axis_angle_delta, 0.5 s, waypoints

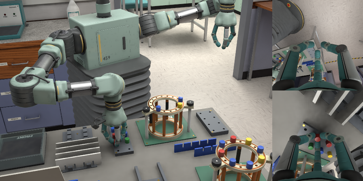R 422 -182 31, 0 0 -100, -96 29 0, 16, tips 0 -16 146, 13 8 147, -15 9 146. L 361 417 269, 0 0 -100, 14 99 0, 22, tips 0 19 147, 16 -10 146, -16 -9 147. Base. Camera 1258 -588 730, -76 46 -47, 53 85 -3

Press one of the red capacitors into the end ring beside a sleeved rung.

right position: -0.1 0.9 2.8; rotation: -0.04 0.05 -1.00 2.8; gripper: 0.0; thumb: 0.0 1.8 -1.0; index: -2.2 -1.3 -1.5; middle: 2.2 -1.2 -1.4
left position: 0.0 0.0 0.0; gripper: 2.2; index: 0.0 0.0 0.0; middle: 0.1 0.0 0.0
base: 0.0 0.0 0.0
